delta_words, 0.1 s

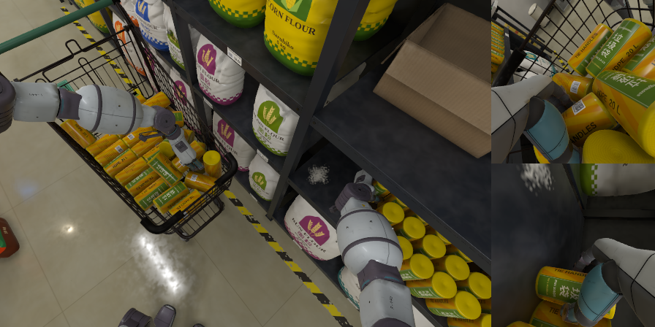R 526 907 355, 81 58 -10, 10 3 99, 49, tips 22 22 153, 30 93 155, 6 90 154. L -224 972 526, 5 94 34, -62 -24 75, 83, tips 21 -7 153, 29 -111 154, 6 -110 155. Base. Camera 1675, 1 89 46, 100 -2 0

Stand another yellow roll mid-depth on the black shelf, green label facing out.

R down 1 away 1 tipaway 0 close 14t503524495i500485497m500494498 L down 8 away 2 ccw 1 close 3t502498500i500501500m500500500 B500500500
